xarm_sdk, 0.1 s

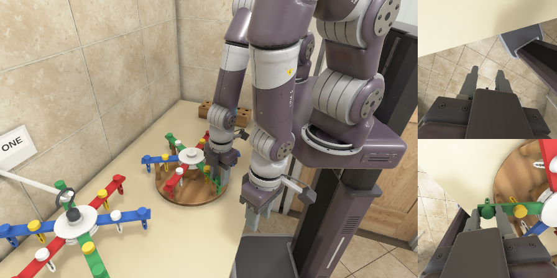R 304 79 923, 0 -1 -100, 71 -70 0, 34. L 221 282 986, -1 -1 -100, -71 -70 1, 38. Base. Camera 337 657 1465, 0 -83 -56, -100 -1 1
right.set_servo_cartesian([304.2, 78.8, 922.8, 179.7, 0.5, 45.6])
right.set_gripper_position(304)
left.set_servo_cartesian([221.2, 282.5, 985.7, 179.5, 0.1, -45.4])
left.set_gripper_position(342)
base.move(0.0, 0.0, 0.0)

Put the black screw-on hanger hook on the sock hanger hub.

right.set_servo_cartesian([305.0, 73.9, 941.0, 180.2, 0.4, 44.1])
right.set_gripper_position(331)
left.set_servo_cartesian([221.4, 282.7, 985.5, 179.4, 0.1, -45.4])
base.move(-0.1, -0.1, 0.0)
